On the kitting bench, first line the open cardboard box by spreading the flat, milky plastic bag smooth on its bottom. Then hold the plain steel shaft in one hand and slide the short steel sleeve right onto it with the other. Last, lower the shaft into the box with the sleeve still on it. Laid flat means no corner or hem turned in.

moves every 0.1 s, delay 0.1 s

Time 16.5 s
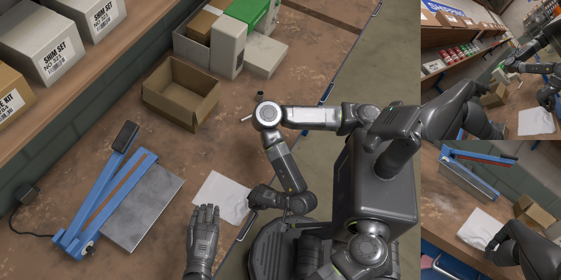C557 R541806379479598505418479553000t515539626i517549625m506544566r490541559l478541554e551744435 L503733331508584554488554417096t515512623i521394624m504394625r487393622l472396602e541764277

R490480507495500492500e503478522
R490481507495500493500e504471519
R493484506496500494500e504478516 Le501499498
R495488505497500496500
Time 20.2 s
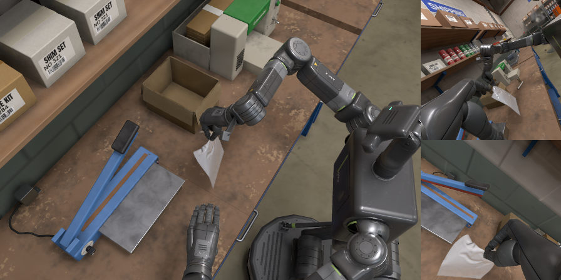C557 R503743416494600495416498554000t515539626i517549625m506544566r490541559l478541554e571710469 L503733331508584554488554417096t515512623i521394624m504394625r487393622l472396602e541764276

hold
hold
hold
hold
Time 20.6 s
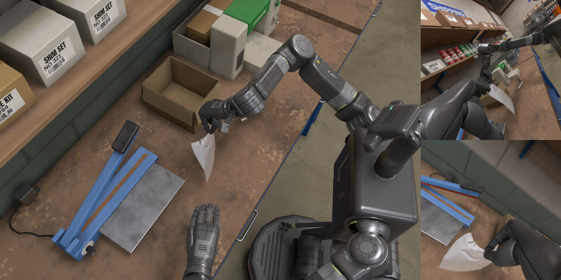C557 R502742417494600495416498554000t515539626i517549625m506544566r490541559l478541554e572708470 L503733331508584554488554417096t515512623i521394624m504394625r487393622l472396602e541764276

hold
R499488512
R496478523501500501500
R495472528
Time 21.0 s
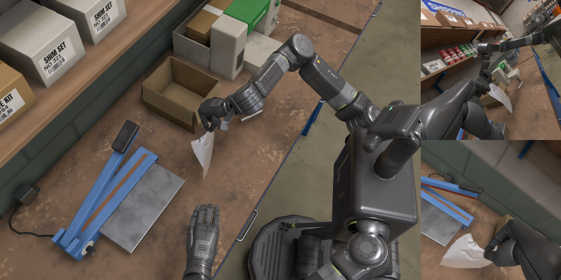C557 R501738421494600496416497554000t515539626i517549625m506544566r490541559l478541554e574707471 L503733331508584554488554417096t515512623i521394624m504394625r487393622l472396602e541764276

R495473527
R495473526
R495474527
R494477528
